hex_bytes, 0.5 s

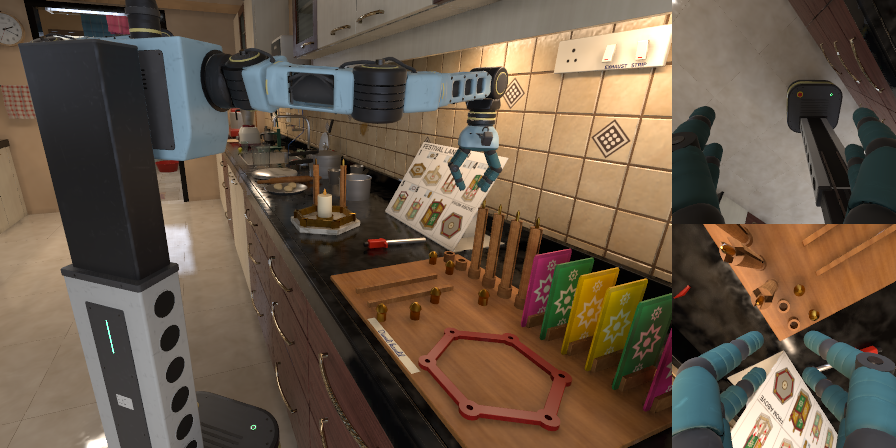R 322 186 843, -1 100 1, -99 -1 15, 33, tips 18 -25 131, 19 25 131, -19 25 131, -19 -25 131. L -528 56 1245, 0 100 0, 94 0 -33, 112, tips 19 66 131, 19 -66 131, -19 -66 131, -19 66 131. Base. Camera 415, 0 32 95, 100 -1 0

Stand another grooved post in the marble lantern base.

8627B6815800800800B33800800800800800800800800800800800800800800800800800800000800800800800800800800800800800800800800800800
